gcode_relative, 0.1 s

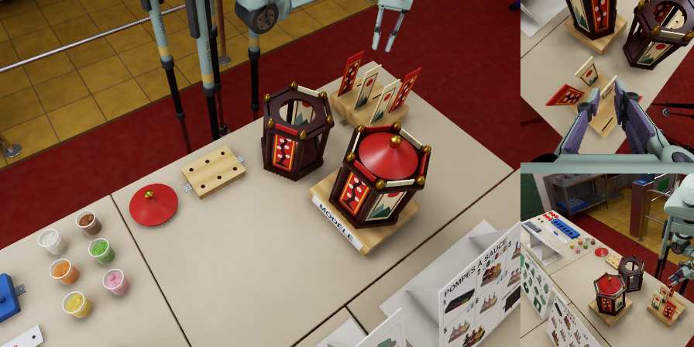R 641 54 272, 20 -49 -85, -92 -39 1, 24. Base. Camera 893 -842 902, -33 44 -84, 78 62 2

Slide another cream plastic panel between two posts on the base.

G91 G1 X0.8 Y-2.3 Z0.4 A0.0 B-0.1 C-4.1 S24.0
